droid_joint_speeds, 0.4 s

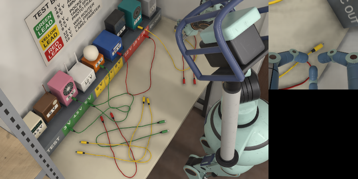R joints 46 42 113 -64 -25 97, 429 -360 41, 56 -12 -82, 20 -94 28, 22, tips 0 -19 133, 16 9 132, -17 10 133. Torso joints 287. Base. Camera -164 806 1541, 34 -41 -84, -83 -55 -7

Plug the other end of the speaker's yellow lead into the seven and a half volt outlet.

[-0.03, 0.07, -0.10, -0.01, 0.03, 0.05, 0.85, 0.000, 0.000, 0.000, 0.000, 0.000, 0.000, 0.000, 0.000, 0.000, 0.000, 0.000, 0.000, 0.000]
